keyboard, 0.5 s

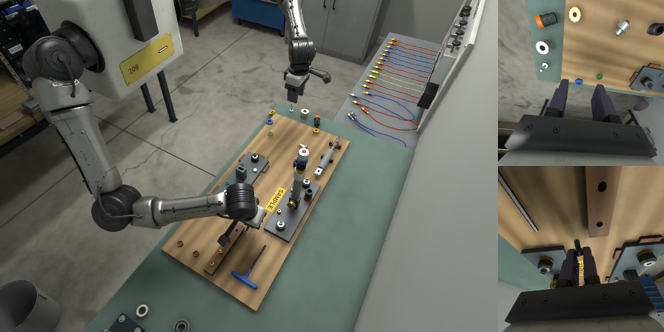R -4 800 448, 14 97 22, -88 2 47, 11. L 164 681 904, 0 100 0, -52 0 -85, 40. Base. Camera 865, -1 77 64, 100 1 0

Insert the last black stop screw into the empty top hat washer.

R> a39 r31 w54 i26 e2 l14 x11
